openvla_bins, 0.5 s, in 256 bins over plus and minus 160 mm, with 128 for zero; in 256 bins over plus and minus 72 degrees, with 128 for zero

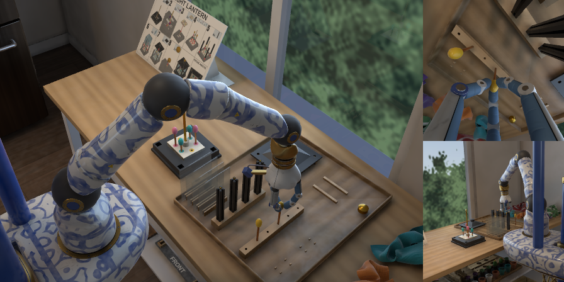R 186 170 1314, 4 78 62, 55 -54 64, 11, tips 0 -13 146, 12 7 147, -12 7 146. Base. Camera 1135, 0 -73 -68

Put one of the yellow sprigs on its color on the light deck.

128 118 119 128 128 128 0 128 128 128 128 128 128 128 128 128 128 128 128
